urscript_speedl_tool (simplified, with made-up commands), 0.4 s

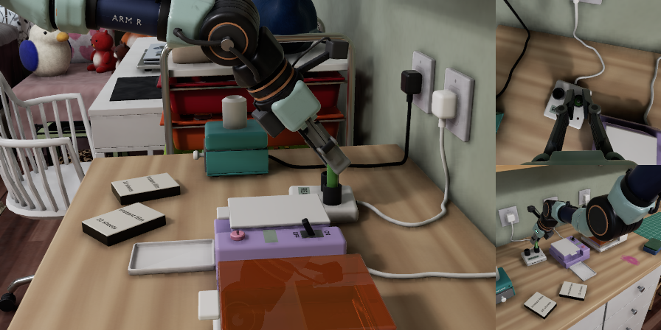R 110 285 829, 58 79 19, 32 0 -95, 13. Camera 373, -1 33 94, 100 3 0

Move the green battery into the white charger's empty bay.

speedl(in_tool([-0.020, -0.002, 0.017, 0.00, 0.00, 0.00]), a=5)
rq_move(255)
